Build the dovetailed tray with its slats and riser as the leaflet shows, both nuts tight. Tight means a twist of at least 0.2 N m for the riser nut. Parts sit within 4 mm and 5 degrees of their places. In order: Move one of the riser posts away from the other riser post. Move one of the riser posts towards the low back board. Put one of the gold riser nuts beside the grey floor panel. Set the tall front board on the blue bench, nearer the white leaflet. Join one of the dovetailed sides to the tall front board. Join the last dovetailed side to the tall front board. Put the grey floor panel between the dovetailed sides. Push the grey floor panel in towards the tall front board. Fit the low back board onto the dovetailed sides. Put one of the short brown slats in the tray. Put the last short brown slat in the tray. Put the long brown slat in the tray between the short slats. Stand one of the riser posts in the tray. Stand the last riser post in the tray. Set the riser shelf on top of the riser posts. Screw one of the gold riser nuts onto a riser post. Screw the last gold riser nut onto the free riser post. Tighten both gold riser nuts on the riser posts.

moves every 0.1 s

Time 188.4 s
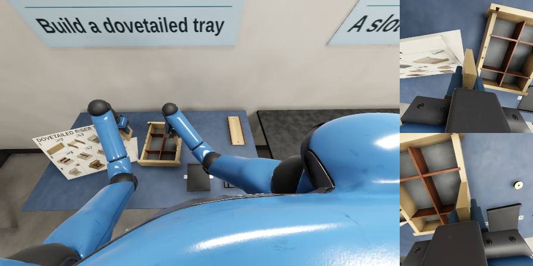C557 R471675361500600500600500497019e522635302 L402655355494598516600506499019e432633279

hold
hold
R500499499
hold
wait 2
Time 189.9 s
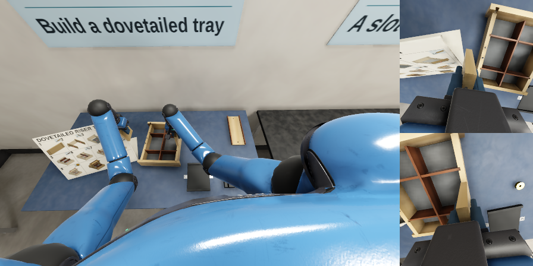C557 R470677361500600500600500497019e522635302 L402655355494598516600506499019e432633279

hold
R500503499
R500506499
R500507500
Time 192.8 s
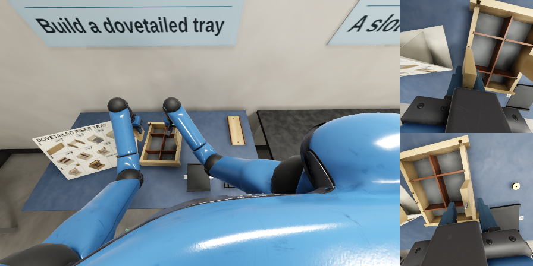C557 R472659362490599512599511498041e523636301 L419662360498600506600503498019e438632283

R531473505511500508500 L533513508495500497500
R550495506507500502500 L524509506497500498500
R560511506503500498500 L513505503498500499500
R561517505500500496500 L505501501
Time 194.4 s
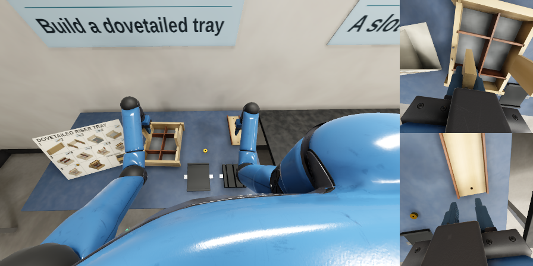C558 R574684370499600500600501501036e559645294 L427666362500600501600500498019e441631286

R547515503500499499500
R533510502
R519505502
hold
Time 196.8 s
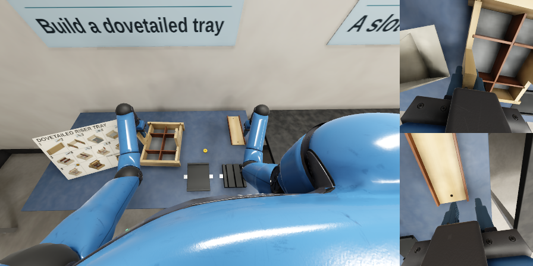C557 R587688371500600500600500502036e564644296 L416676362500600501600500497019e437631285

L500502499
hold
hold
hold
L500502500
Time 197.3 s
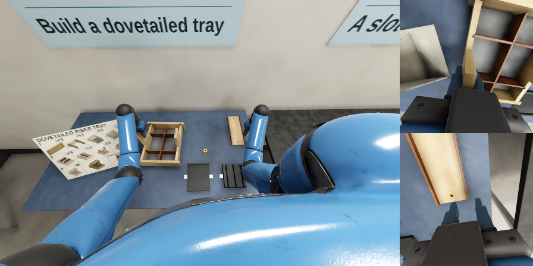C557 R587688371500600500600500502036e564644296 L416677362500600501600500497019e437631285

L500505500
L500506500
L500505500
L500503500
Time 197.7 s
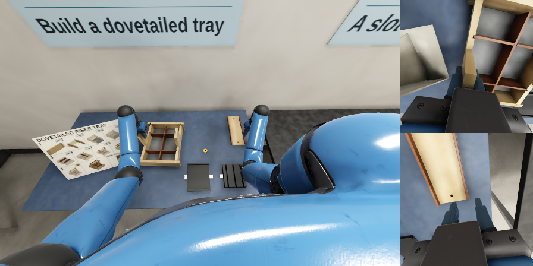C557 R587688371500600500600500502036e564644296 L416680362500600501600500497019e437631285

hold
hold
L500501500500500500525
hold
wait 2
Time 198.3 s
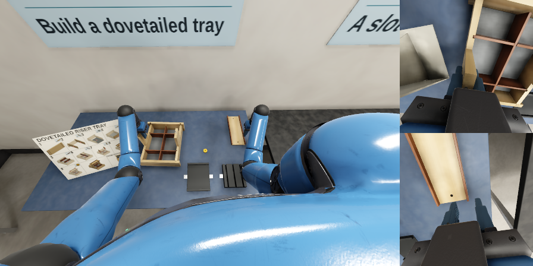C557 R587688371500600500600500502036e564644296 L416680362500600501600500497019e437631285

hold
hold
hold
L500499499
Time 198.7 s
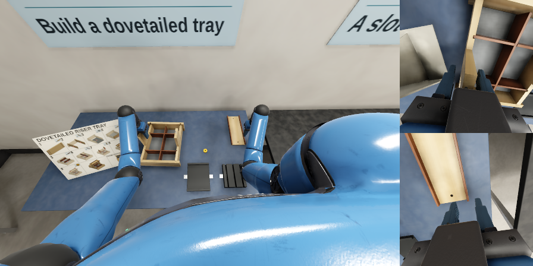C557 R587688371500600500600500502036e564644296 L416680362500600501600500497044e437631285

R500503506 L500493499
R500508517 L500481500
R499515530 L500467501
R499520541 L500456501
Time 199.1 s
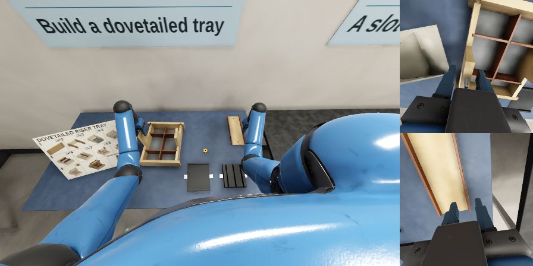C557 R586691379500600500600500502036e565641303 L416672362500600501600500497044e437630286

R499523544 L498457495505496501503
R499525540 L494466485513490503500
R499525529 L489483470514484503500
R499523513 L485504454509477500500
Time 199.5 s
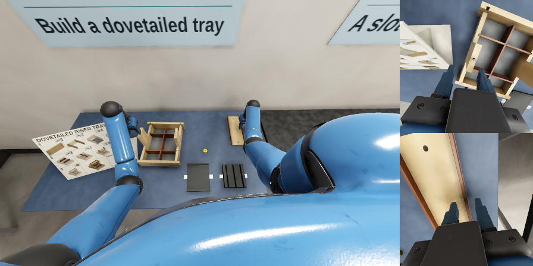C558 R586704396500600499600500502036e567630319 L413658352495598517599503516047e437636277

R500517502 L484520444503472497500
R500508499 L483528442499471496500
R500502500 L483530443497471496500
L484530443495472495500
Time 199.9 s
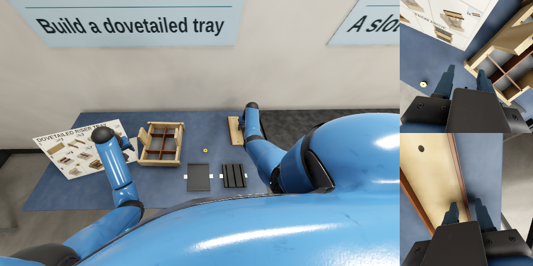C557 R586708397500600500600500502036e568629322 L407668331493599515585498553047e440645257

L485530444494472495500
L486530444493472495500
L486529443493472495500
L485529443495472496500
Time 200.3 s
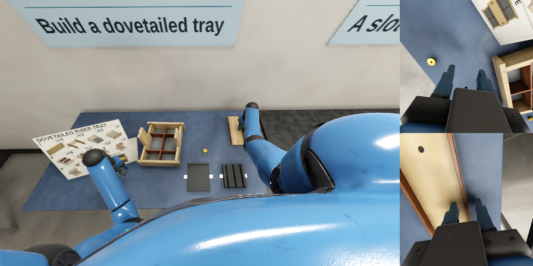C557 R586708396500600500600500502036e568629321 L399683302499600503550499586047e444649241

L485528445497472498500
L486527448498473499500
L488524456499477500500
L491517468499484501500
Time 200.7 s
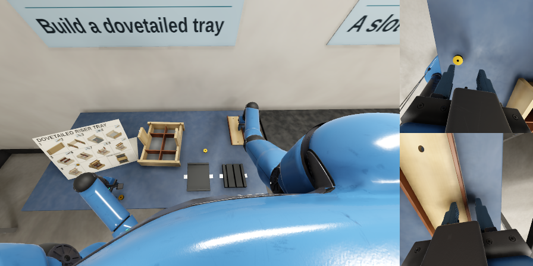C557 R586708397500600500600500502036e568629321 L394694281500600500515500599047e452650230

R500500500500500500464 L494510481499490501500
L497505492
hold
hold
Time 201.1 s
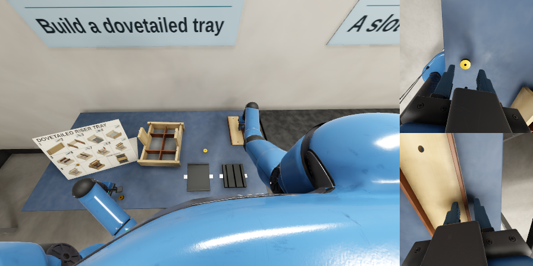C557 R586708396500600500600500502023e568629321 L393696278499600500509500600047e454650229

L500499500
hold
hold
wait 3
R498487499500499500500
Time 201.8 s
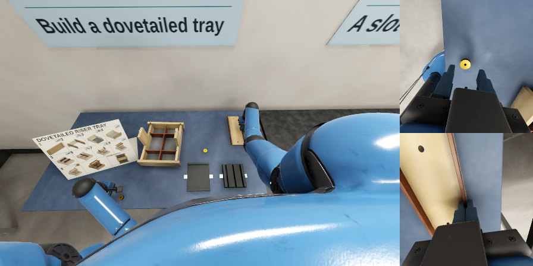C557 R586708396500600500600500502006e568629321 L393696278499600500509500600047e454650229

R492474497500497500500
R476467493500492500500
R460464486500487500500
R450464483500484500500
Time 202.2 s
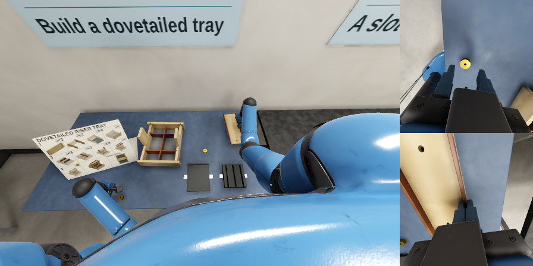C558 R576694393500600501599500514006e562635313 L392696278499600499509501600047e454650228

R446467482499482501500
R445468481499481501500
R445468482500482501500
R446469482502482501500
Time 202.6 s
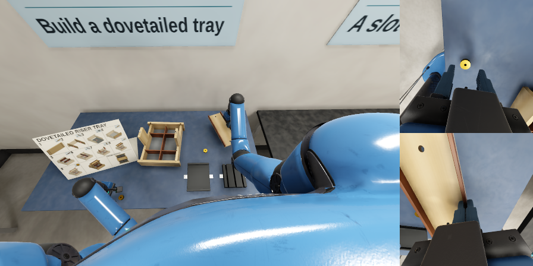C557 R552680385500600501592500540006e553640306 L393696278499600500509501600047e454650229

R446468483505482501500
R445467484510482501500
R444467484513481502500
R443467484512481503500
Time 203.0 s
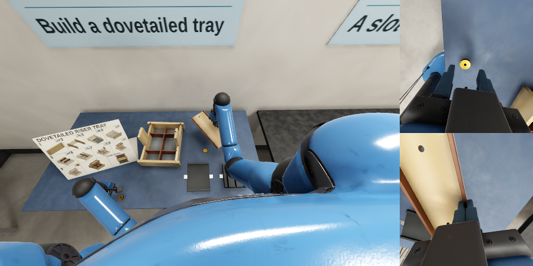C558 R531667378498599512579494561006e546643299 L393696278499600499509501600047e454650228

R443468484511482504500
R442471484510481504500
R440475483508480503500
R438482481505480502500
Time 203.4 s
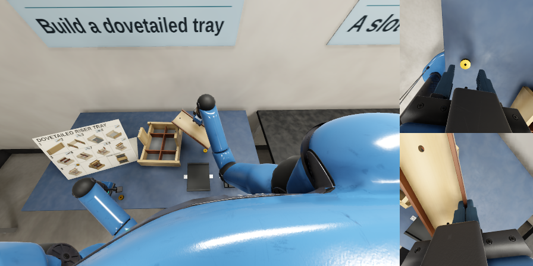C557 R506654371488596527559485580006e539643295 L393696278499600500509501600047e454650229

R437489479502480500500
R437492478501480499500
R437493478500479499500
R439494479499480498500
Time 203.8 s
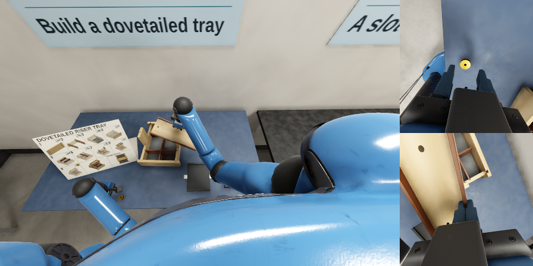C557 R475649360480595524528482594006e528640296 L393696278499600500509501600047e454650229

R444494480498482497500
R457495484498486498500
R471496489499490499500
R485498495500495499500
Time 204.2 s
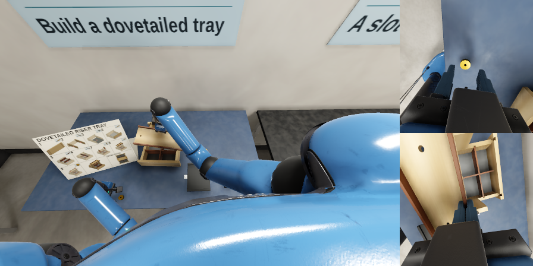C557 R456647353480596518506483598006e517635298 L393696278499600500509500600047e455650229

hold
hold
hold
hold
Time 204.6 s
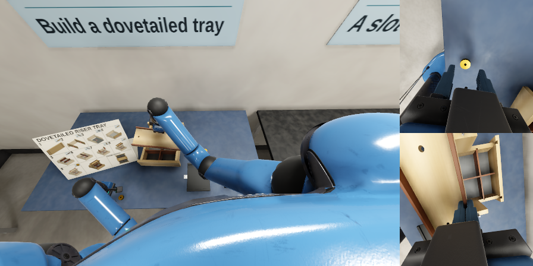C557 R454647352480596518505482598006e516635298 L393696278499600500509500600047e454650229

R500499499499500500500
R497500504498500499500
R493502513496500497500
R489505523494500494500
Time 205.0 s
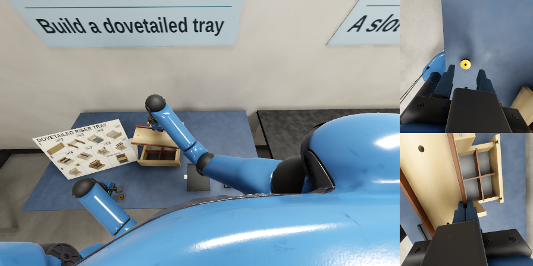C557 R452648357484598514504487599006e514632301 L392696278499600500509500600047e454650229

R484507532492500492500
R483507534492500491500
R484508531493500492500
R488509525494500493500
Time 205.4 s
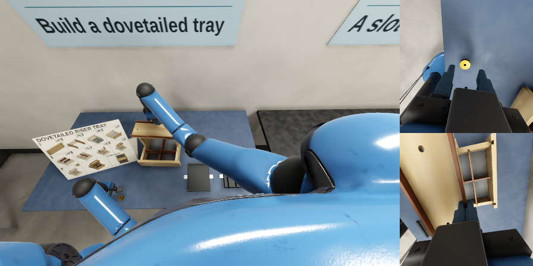C558 R445653370497600502503498600006e504616313 L393696278499600500509501600047e455650228

R494510515497500496500
R498511506499500499500
R499507501
hold
